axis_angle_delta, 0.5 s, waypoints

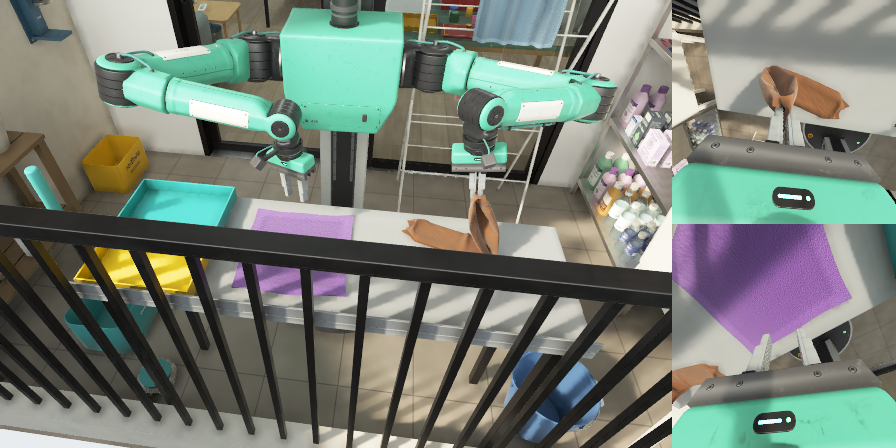R 441 -82 111, 3 8 -100, -46 -88 -9, 37. L 472 347 180, 7 18 -98, -13 -97 -19, 5. Base. Camera 1257 91 829, -71 -6 -71, -10 100 1

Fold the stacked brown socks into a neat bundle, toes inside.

right position: 1.4 -9.1 0.5; rotation: -0.86 -0.51 -0.02 0.5
left position: -3.7 -9.6 -5.0; rotation: 0.57 -0.06 -0.82 14.0; gripper: 0.4
base: 0.0 0.0 0.0
